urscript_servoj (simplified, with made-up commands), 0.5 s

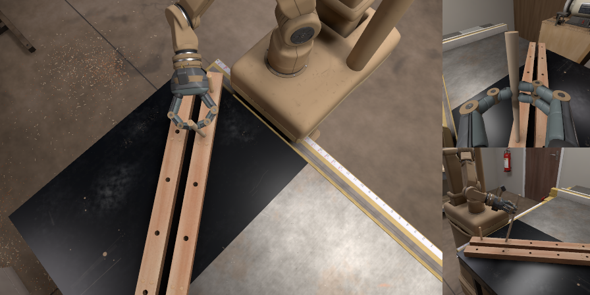R joints 34 16 124 55 81 -70, 400 22 240, 58 70 -41, 78 -63 1, 6, tips 0 -12 108, 10 9 109, -10 8 109. Torso joints 493. Camera 494 240 815, -18 -25 -95, -72 70 -5
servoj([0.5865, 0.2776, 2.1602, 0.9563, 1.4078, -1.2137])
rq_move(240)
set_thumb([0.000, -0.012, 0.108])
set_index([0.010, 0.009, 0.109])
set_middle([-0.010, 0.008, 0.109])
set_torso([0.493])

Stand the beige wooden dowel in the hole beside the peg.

servoj([0.8393, 0.4172, 2.1974, 0.7826, 1.7741, -1.6119])
rq_move(255)
set_thumb([0.000, -0.003, 0.103])
set_index([0.010, 0.002, 0.105])
set_middle([-0.010, 0.000, 0.103])
